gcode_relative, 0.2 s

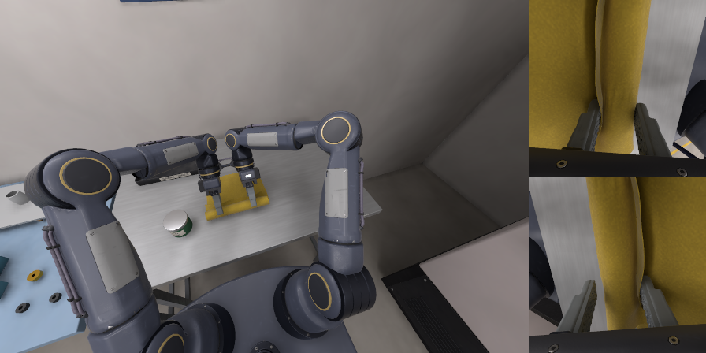R 391 -80 29, -58 -1 -81, 81 1 -58, 43. L 391 37 29, -59 0 -81, -81 -1 59, 33. Base. Camera 46 -23 578, 61 -19 -77, -29 -96 0

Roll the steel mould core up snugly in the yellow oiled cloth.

T1 G91 G1 X1.1 Y0.1 Z3.7 A0.1 B-12.7 C0.0 S52.1
T2 G91 G1 X0.4 Y0.0 Z-0.2 A0.0 B0.0 C0.0 S24.1
